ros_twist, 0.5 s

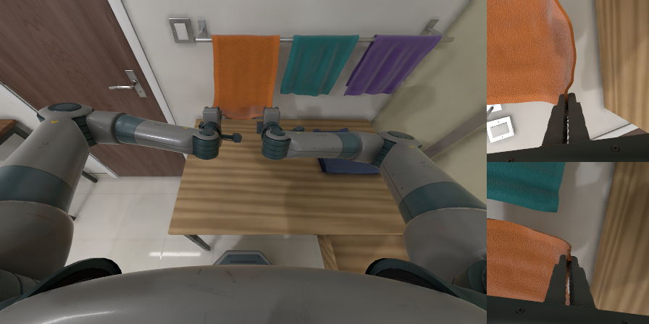R 672 -90 1053, 94 -1 -34, -34 0 -94, 6. L 673 101 1052, 94 -1 -34, -34 0 -94, 3. Base. Head 0 55. Camera 129 0 1482, 58 0 -82, 0 -100 0

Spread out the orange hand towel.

right_twist: {linear: {x: -0.077, y: 0.001, z: 0.000}, angular: {x: 0.00, y: 0.61, z: -0.01}}
right_gripper: {position: 0.000}
left_twist: {linear: {x: -0.077, y: 0.001, z: 0.000}, angular: {x: 0.01, y: 0.61, z: -0.01}}
left_gripper: {position: 0.005}
cmd_vel: {linear: {x: 0.000, y: 0.000}, angular: {z: 0.000}}
head: {pan: 0.00, tilt: 0.00}
